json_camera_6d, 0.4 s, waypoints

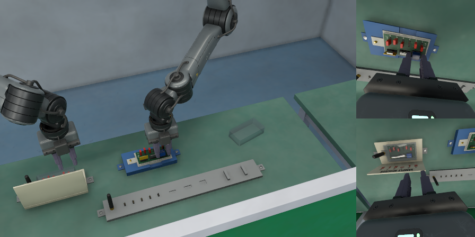R -309 120 1035, 1 71 70, 91 -30 29, 28. L -50 106 1202, 1 72 70, 95 -22 22, 26. Base. Camera 969, -1 -71 -70
{"right": {"position": [-0.309, 0.120, 1.035], "rotation": [-0.419, -0.634, 0.650, 0.908, -0.300, 0.293], "gripper": 0.028}, "left": {"position": [-0.050, 0.106, 1.202], "rotation": [-0.309, -0.660, 0.685, 0.951, -0.221, 0.216], "gripper": 0.026}, "base": [0.000, 0.000, 0.000]}

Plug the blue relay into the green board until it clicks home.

{"right": {"position": [-0.309, 0.120, 1.035], "rotation": [-0.419, -0.634, 0.650, 0.908, -0.301, 0.293], "gripper": 0.028}, "left": {"position": [-0.051, 0.100, 1.197], "rotation": [-0.309, -0.660, 0.685, 0.951, -0.221, 0.216], "gripper": 0.033}, "base": [0.000, 0.000, 0.000]}
